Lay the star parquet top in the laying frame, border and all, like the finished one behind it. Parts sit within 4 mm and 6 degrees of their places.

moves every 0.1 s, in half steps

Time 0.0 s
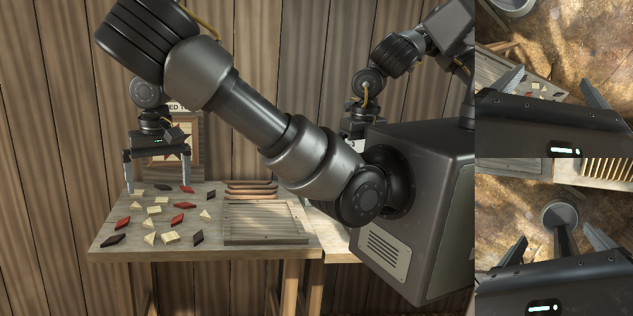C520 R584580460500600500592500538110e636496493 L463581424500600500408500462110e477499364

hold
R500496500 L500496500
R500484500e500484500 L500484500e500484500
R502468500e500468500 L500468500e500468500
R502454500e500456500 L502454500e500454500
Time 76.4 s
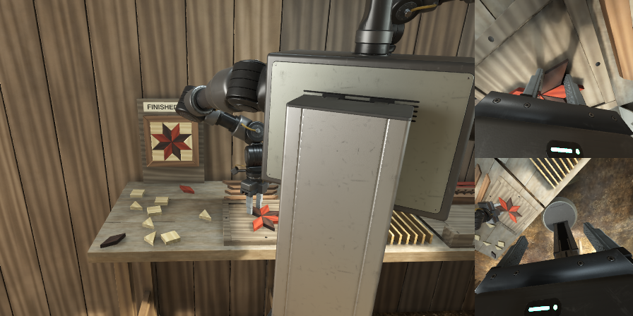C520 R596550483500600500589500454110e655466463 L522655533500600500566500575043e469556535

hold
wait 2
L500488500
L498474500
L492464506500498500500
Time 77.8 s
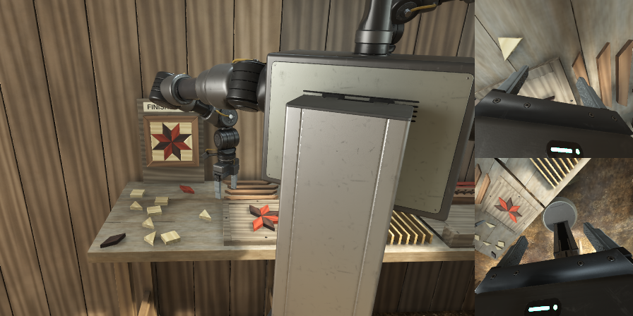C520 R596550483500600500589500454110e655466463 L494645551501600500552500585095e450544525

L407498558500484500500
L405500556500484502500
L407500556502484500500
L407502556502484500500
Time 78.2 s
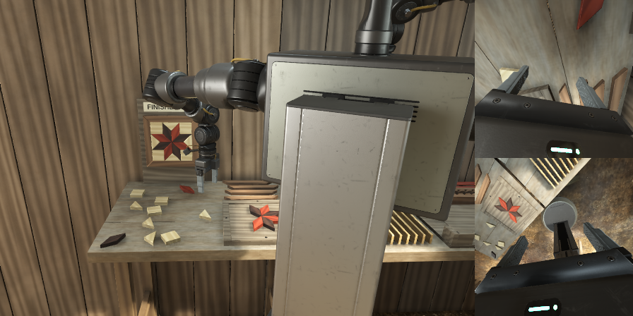C520 R596550483500600500589500454110e655466463 L475645563501600500542500591095e445541522

L407504556500484500500
L409508556500484502500
L412514554500484502500
L424518547502486502500
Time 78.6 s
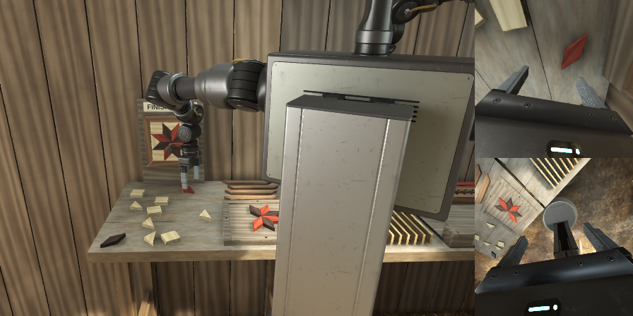C520 R596550483500600500589500454110e655466463 L457647574500600499532500595095e447543523

L438520537502490500500
L461516524502494500500
L479512511
L494506504500498502500
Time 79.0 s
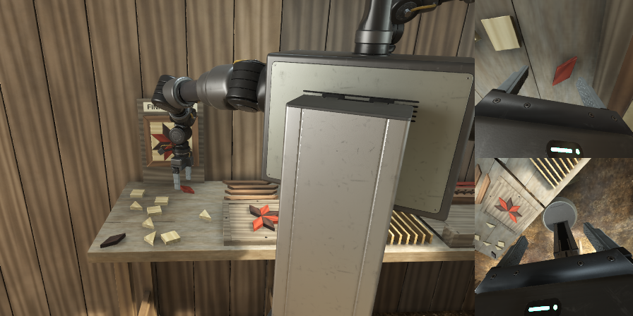C520 R596550483500600500589500454110e655466463 L449650578501600500528500596095e451547526

hold
hold
hold
hold
L500510498500502500500
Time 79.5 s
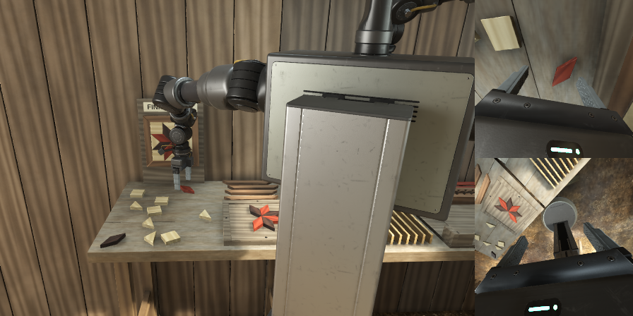C520 R596550483500600500589500454110e655466463 L450651578500600500528500596095e452547527

L500522498500504500500
L500534498
L502536500500502500500
L500530500
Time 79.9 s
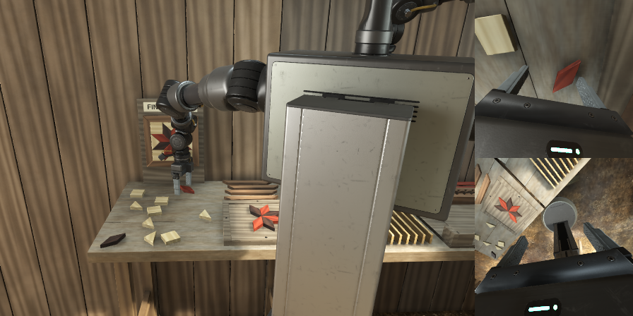C520 R596550483500600500589500454110e655466463 L450657578500600500530500595095e455551528

L500518500
hold
hold
hold
L502500500500500500460
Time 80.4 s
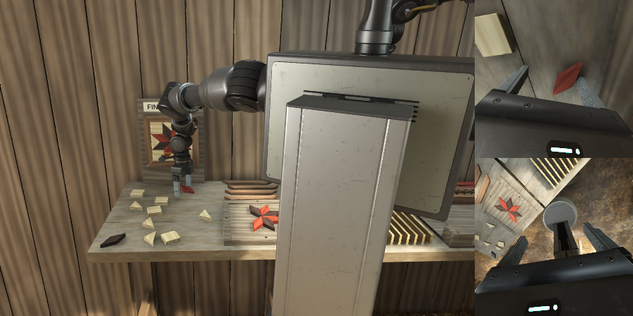C520 R596550483500600500589500454110e655466463 L450659578500600500530500595095e456553528

L502500500500500500460
L500500500500500500460
L500500500500500500460
L500500498500500500460
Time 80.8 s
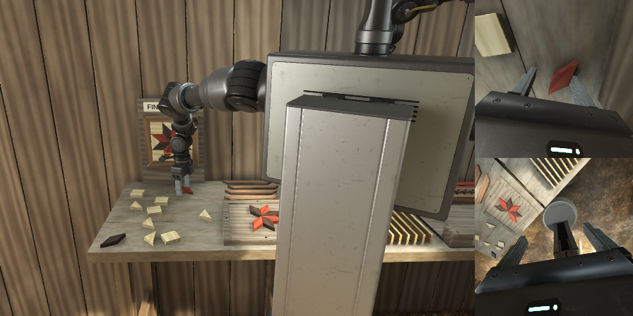C520 R596550483500600500589500454110e655466463 L450659578500600500530500595059e456553528

L500498498500500500460
L500498500500500500460
L500500500500500500490
L502500500500500500490
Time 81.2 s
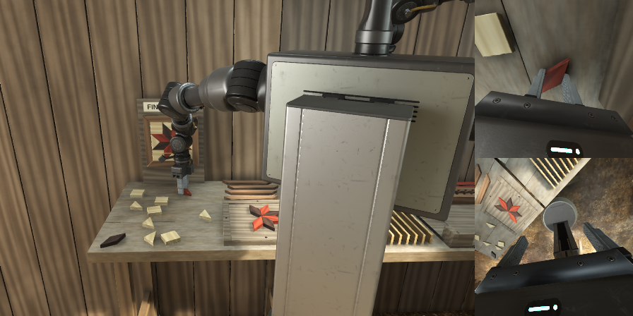C520 R596550483500600500589500454110e655466463 L450659578500600500530500595034e456553528

L500500500500500500490
L500498500
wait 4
L500486500
L502474498
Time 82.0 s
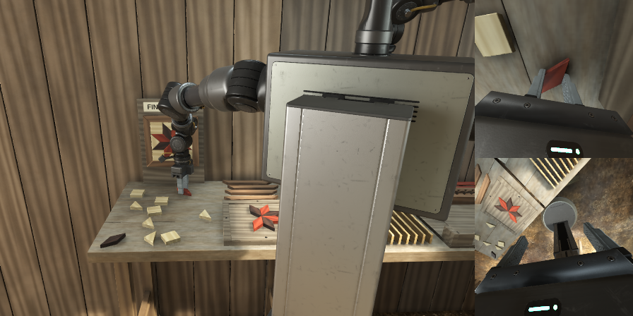C520 R596550483500600500589500454110e655466463 L450658578500600500530500595034e455552528

L508468492e478468491
L519470483500498500500
L541472468500494500500
L562476451500490500500
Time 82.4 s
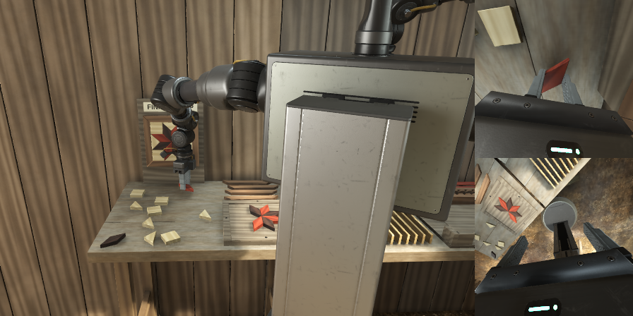C520 R596550483500600500589500454110e655466463 L454652575500600500528500596034e450546525

L577478439500488500500
L583478434500486500500
L585480432498486500500
L585484434498486498500
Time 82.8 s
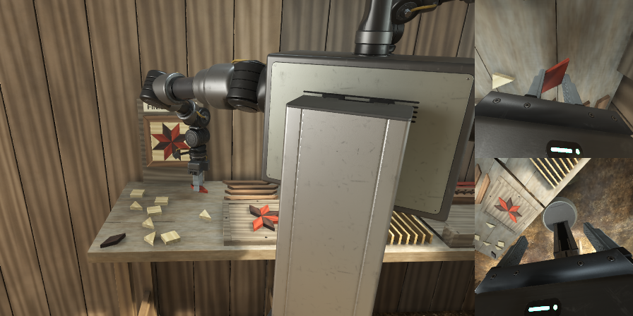C520 R596550483500600500589500454110e655466463 L469648562499600501519499598034e444542520

L587486434498486498500
L585488434500488500500
L585490432500488500500
L585492432498486500500e517506519
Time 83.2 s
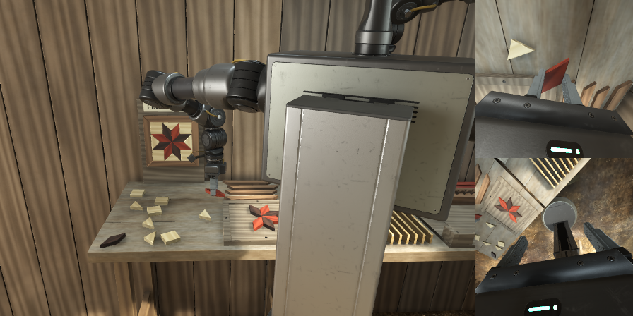C520 R596550483500600500589500454110e655466463 L486645549499600501510499599034e444543520

L587494434498486498500
L585496434498486500500
L585502434498488500500
L581506435500488500500
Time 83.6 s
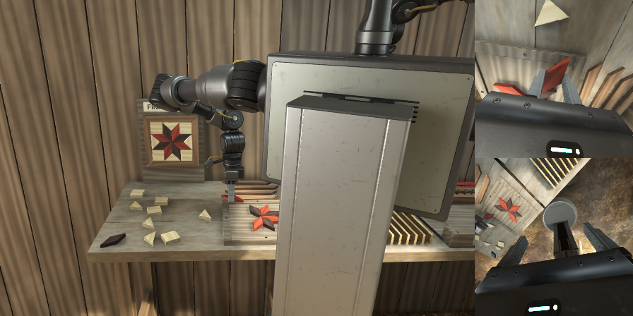C520 R596550483500600500589500454110e655466463 L503645535500600500501500600034e451546526

L571512443500488500500
L556512454500490500500
L535510472
L519508485
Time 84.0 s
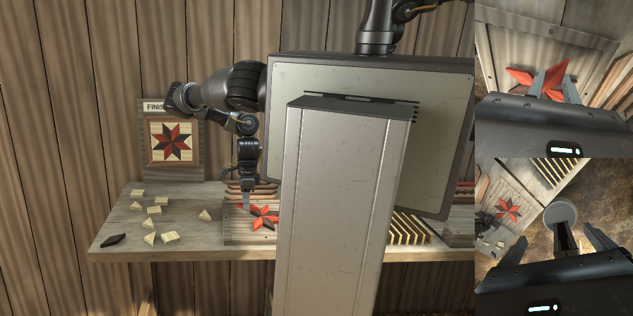C520 R596550483500600500589500454110e655466463 L515647525500600500495500600034e460553531

L506504494498498500500
hold
hold
hold
hold
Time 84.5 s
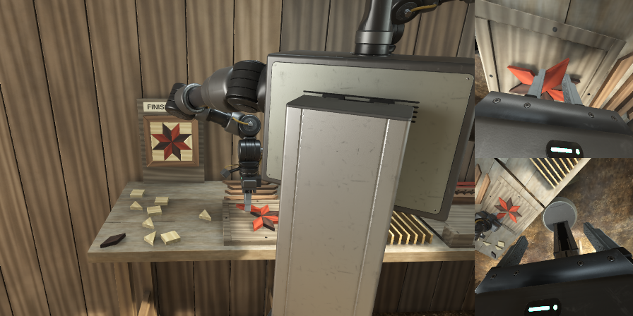C520 R596550483500600500589500454110e655466463 L516647525500600499494501600034e461554531

L502512502502500498500
L504524502
L502532500e510512500
L502532500
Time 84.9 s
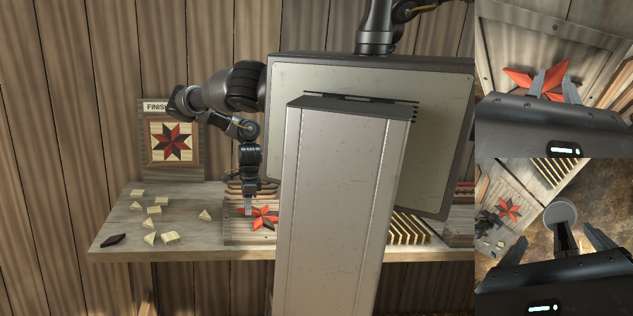C520 R596550483500600500589500454110e655466463 L516652525500600500494500600034e461555531

L504524502
L504512502
L504504502
L502502500500500500510
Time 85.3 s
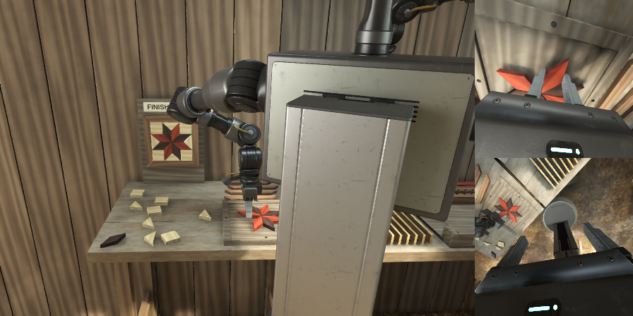C520 R596550483500600500589500454110e655466463 L517655525501600500494500600034e462557531

L502502498500500500509
hold
hold
hold
L500498500
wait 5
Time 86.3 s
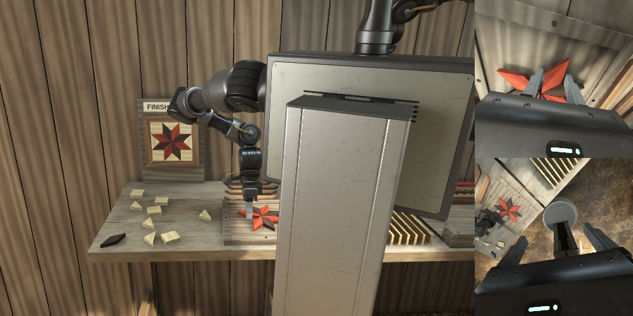C520 R596550483500600500589500454110e655466463 L517655525501600500494500600043e462557531

L500488500
L498474498
L490464496500498500500
L474462491500494500507
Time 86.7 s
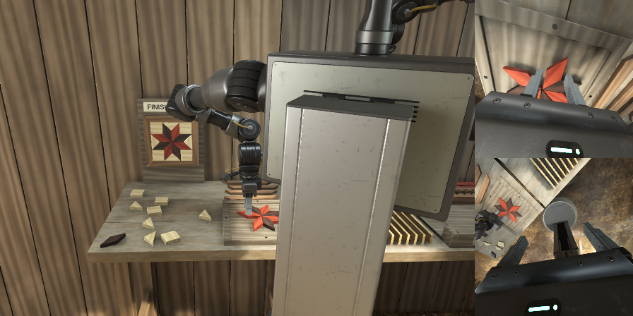C520 R596550483500600500589500454110e655466463 L516650525501600500493500600043e461555531

L445468480500488500500
L419474470500482500500
L400484462500478500500
L392492459500478500500
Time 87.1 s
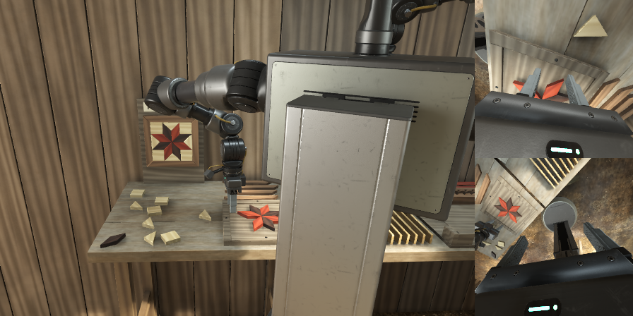C520 R596550483500600500589500454110e655466463 L499645519500600501480500598050e447547522

L390498457500476500500
L390500459500476500500
L390500457498476500500
L390498459500476500500
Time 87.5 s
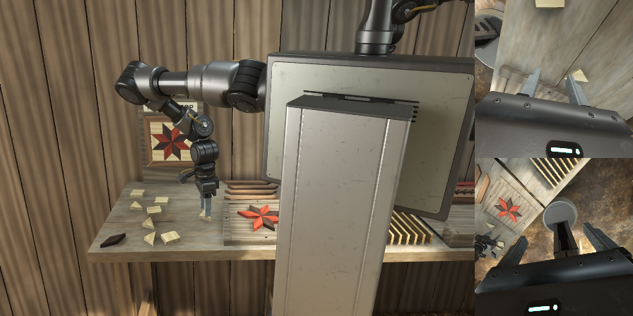C520 R596550483500600500589500454110e655466463 L477645511500600500464500593050e432535505

L388498457500476500500
L388500459500476500500e465438424
L390500459500476500500e475446433
L392500459500476500500
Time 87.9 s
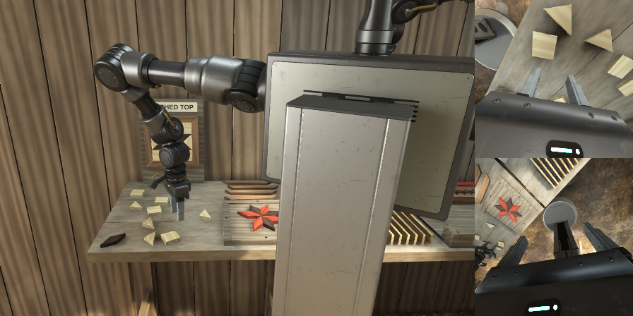C520 R596550483500600500589500454110e655466463 L454645503500600500449500586050e424523490

L390500457500476500500
L388500457500476500500
L390500459500476500500
L388502457500476500500
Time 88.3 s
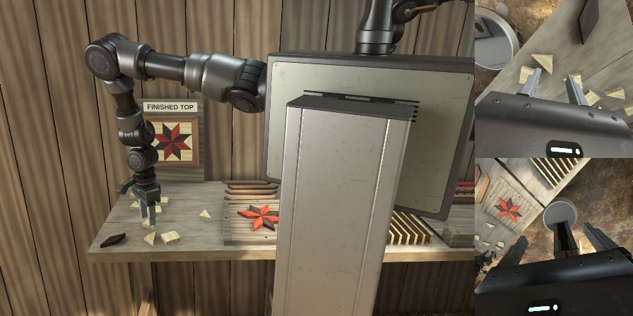C520 R596550483500600500589500454110e655466463 L431645495500600500435500576050e423515482

L392508459500478500500e495496478
L396516461500478500500
L407520466500480500500
L425520473500484500500
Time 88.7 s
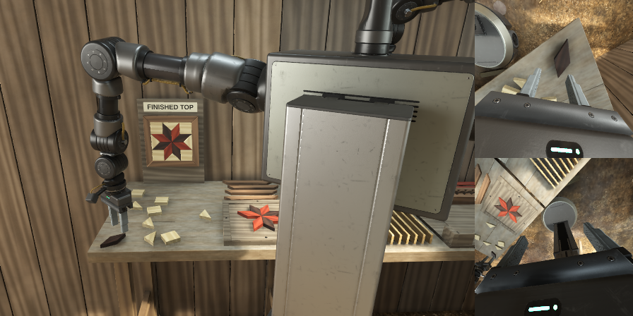C520 R596550483500600500589500454110e655466463 L411648488501600500425500566050e422516479

L453516482500490502500
L476510491500494502500
L492504498
hold
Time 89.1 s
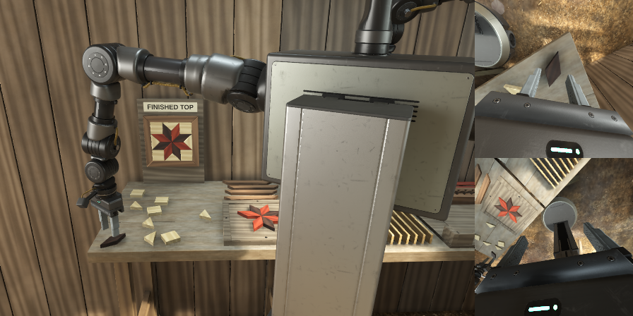C520 R596550483500600500589500454110e655466463 L406650486500600500422500563050e422519481

hold
hold
hold
L502512500
L502526500500502500500
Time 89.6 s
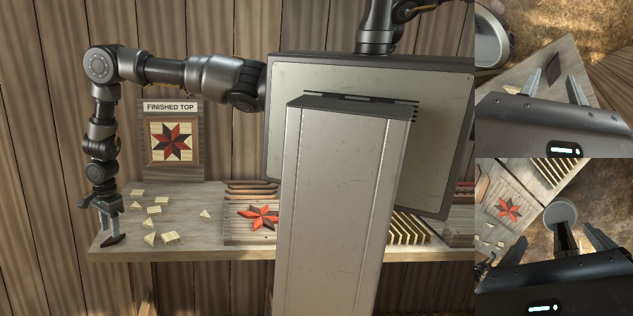C520 R596550483500600500589500454110e655466463 L406652486500600500422500563050e422520481

L502536502e510540544
L500538502500502500500e516544557
L500530498e516538547
L500520500e511526530
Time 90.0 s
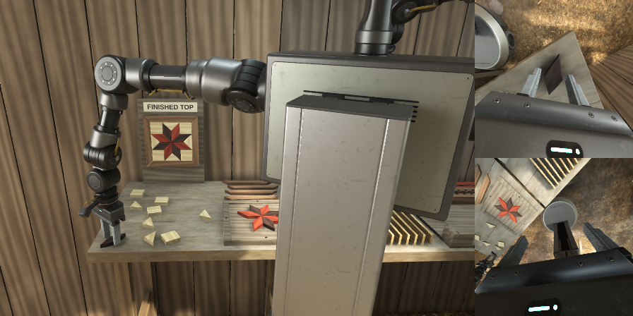C520 R596550483500600500589500454110e655466463 L406659486500600500423500564050e424528490

hold
hold
hold
L502500500500500500460
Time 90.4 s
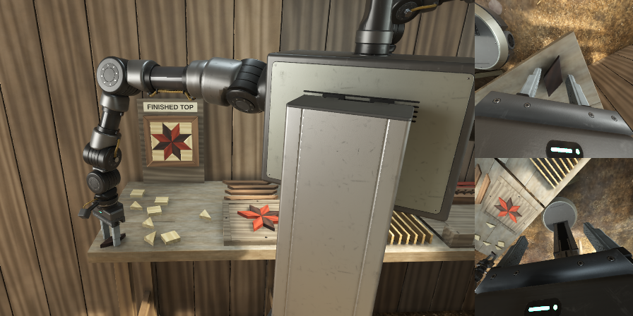C520 R596550482500600500589500454110e655466463 L406659486500600500423500564050e425529492

L502500500500500500460
L500500500500500500460
L500500500500500500490
L500500500500500500490
L500500500500500500490
hold
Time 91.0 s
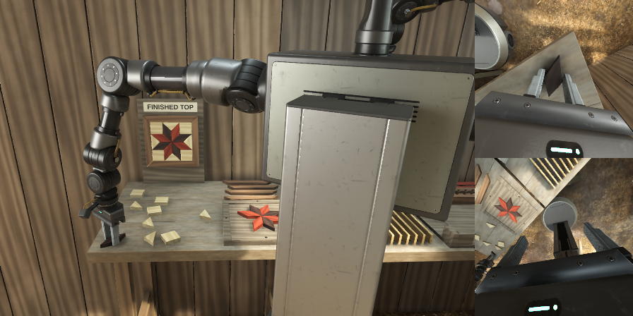C520 R596550483500600500589500454110e655466463 L406659486500600500423500564036e425529492

hold
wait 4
L502486498
Re498500500 L504474500e495470486
L510468502500502500500e497462486
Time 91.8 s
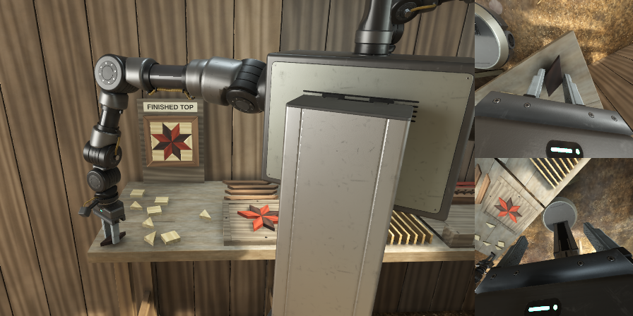C520 R596550483500600500589500454110e655466463 L406657486500600500423500564036e424526490

L526474505500504500500e498466490
L553476514500506500500
L579480521500508500500
L597480526500510500500
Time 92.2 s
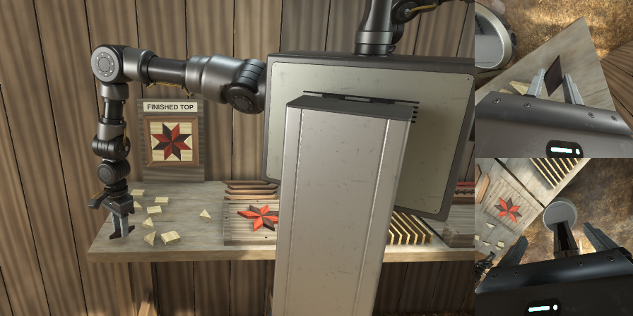C520 R596550483500600500589500454110e655466463 L416652489500600500426500567036e424520488

L607482529500512500500
L609482531500512500500
L611484531500512498500
L609486531500512498500
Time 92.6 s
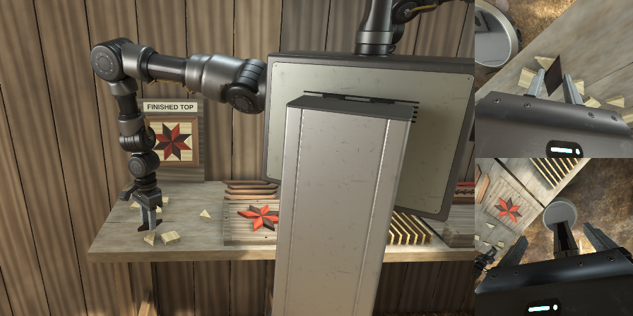C520 R596550483500600500589500454110e655466463 L438648494500600500431500573036e424517488

L609488531500512500500
L609490531500512500500
L609490531500512500500
L609490531500512500500
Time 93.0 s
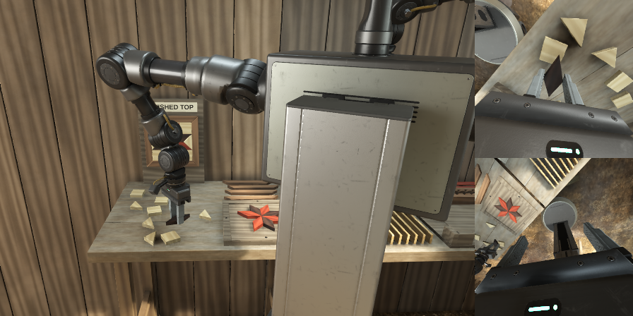C520 R596550483500600500589500454110e655466463 L460646500500600500438500578036e426523493

L609492529500512500500
L609494529498512500500
L609496531498512500500
L609496533500514500500
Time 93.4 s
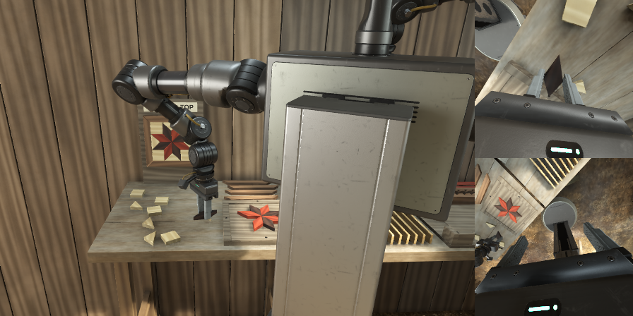C520 R596550483500600500589500454110e655466463 L482645506500600500445500583036e432536505

L609500531500514500500e572576585
L609504529500512500500e590572590
L605508529500512502500
L591512524500510502500
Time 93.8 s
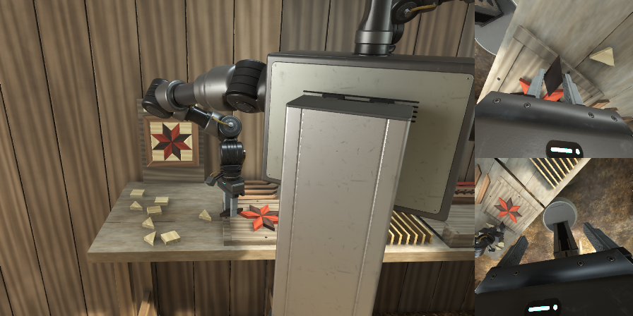C520 R596550483500600500589500454110e655466463 L503645512500600500452500588036e448551522

L573512519500508500500
L546510512
L524508505500502500500
hold
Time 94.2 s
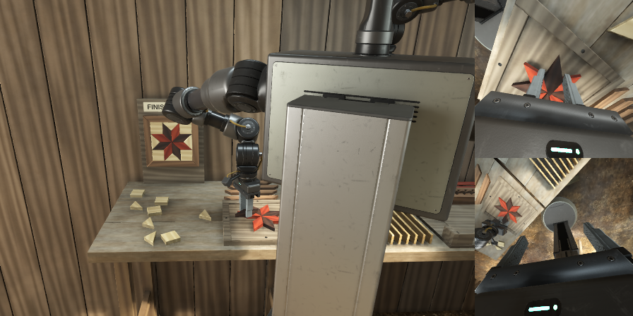C520 R596550483500600500589500454110e655466463 L514648515500600500456500590036e459557529

hold
L500500500
hold
hold
L500510500
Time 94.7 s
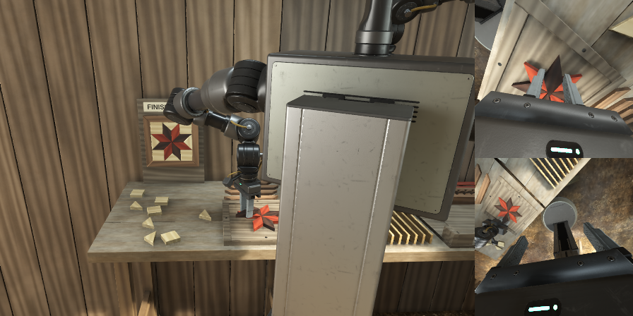C520 R596550483500600500589500454110e655466463 L515648515500600500456500590036e460557529

L498520500500502500500
L500530500
L500530500
L500524500
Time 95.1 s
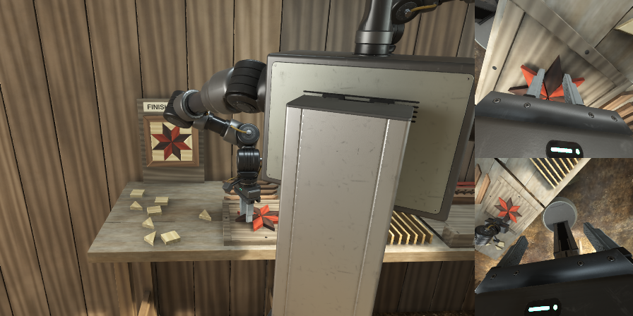C520 R596550483500600500589500454110e655466463 L514653515500600500457500590036e460560528

L500514500502500500510
L500506498500500500504
hold
L500500500
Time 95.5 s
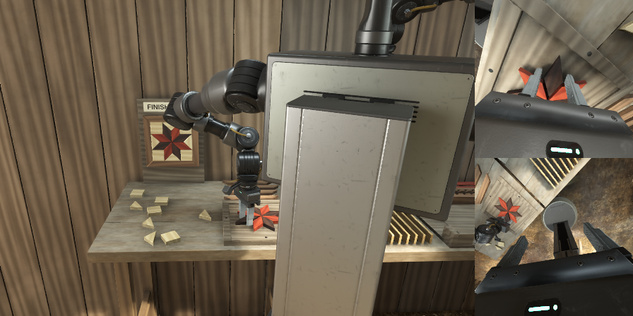C520 R596550483500600500589500454110e655466463 L514655515500600500457500590042e460561528

hold
hold
hold
L492500496
L484500491
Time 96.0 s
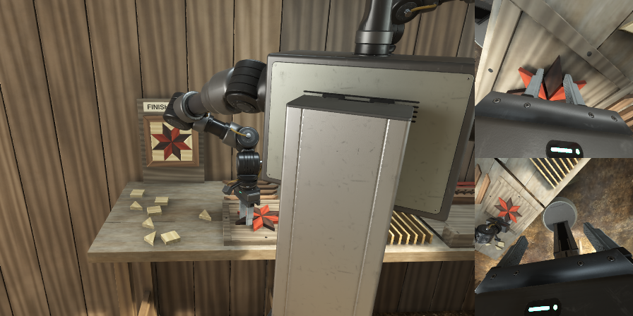C520 R596550483500600500589500454110e655466463 L514655515500600500457500590040e459561528

L480500489
L484498491
L492498496
L498500498
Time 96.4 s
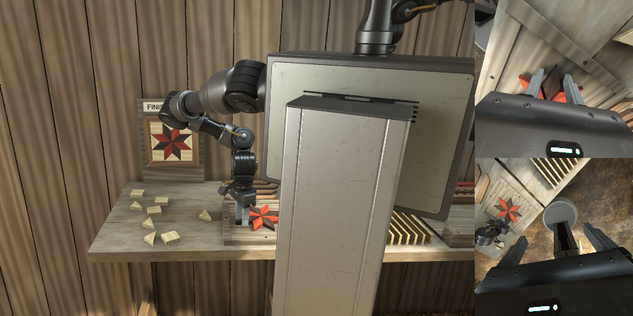C520 R596550483500600500589500454110e655466463 L511655513500600500457500590040e456560526

hold
L500500500500500500491
hold
hold
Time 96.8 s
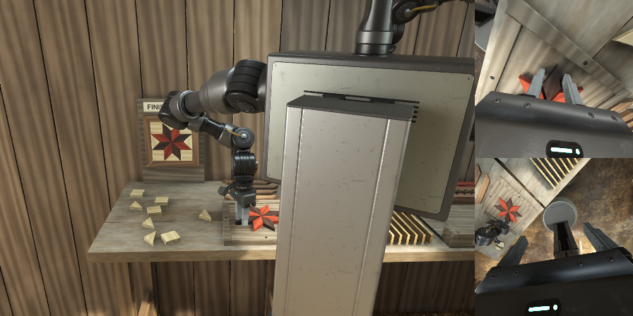C520 R596550483500600500589500454110e655466463 L511655513500600500457500590031e456560526

hold
L504500502
L508500504
L512500505
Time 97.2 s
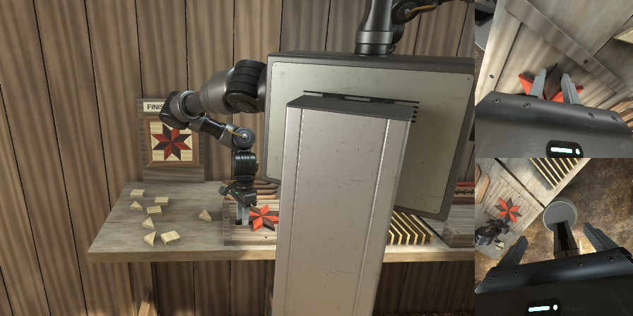C520 R596550483500600500589500454110e655466463 L512655513500600500457500590031e457560526

L514498507
L512498505
L508500504500500500497
L504502500500500500509
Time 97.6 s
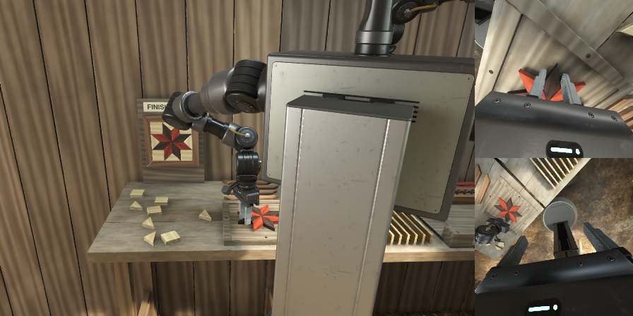C520 R596550483500600500589500454110e655466463 L514655514500600500456500590029e459561527

hold
hold
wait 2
L500498500
hold
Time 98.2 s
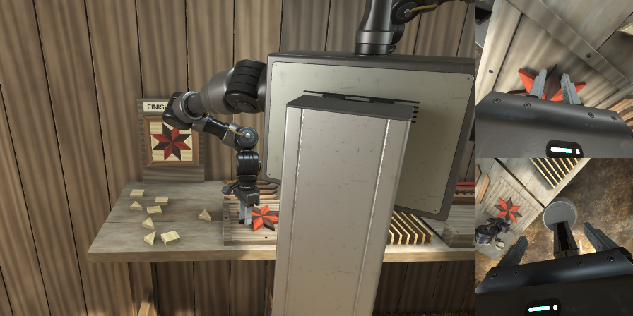C520 R596550483500600500589500454110e655466463 L514655514500600500457500590030e459561527

hold
hold
L498488498
L494474498
L486464497500506500500
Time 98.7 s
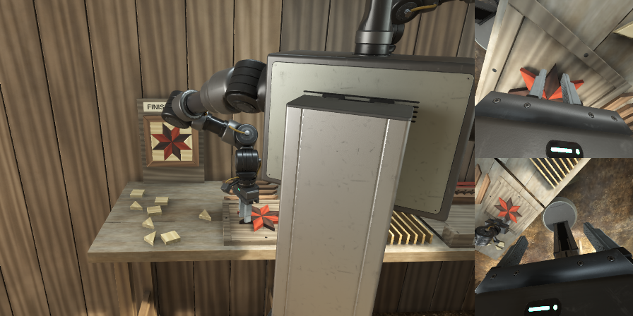C520 R596550483500600500589500454110e655466463 L513652514500600500457500590030e458560527

L474460499500514500516
L448466498500528500500
L422474497500542500500
L400484496500552500500
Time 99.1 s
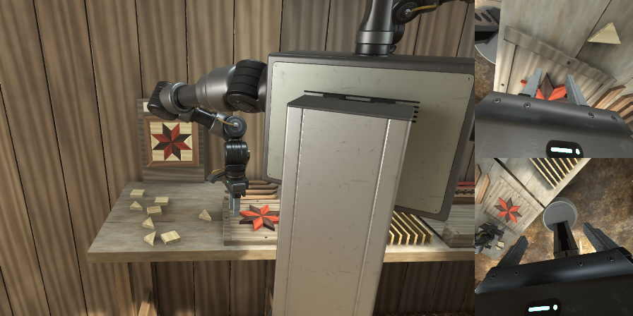C520 R596550483500600500589500454110e655466463 L502646514500600500478500597046e449552522

L392492497500558500500
L390498497500560500500
L392498497502560500500
L392498497502558500500
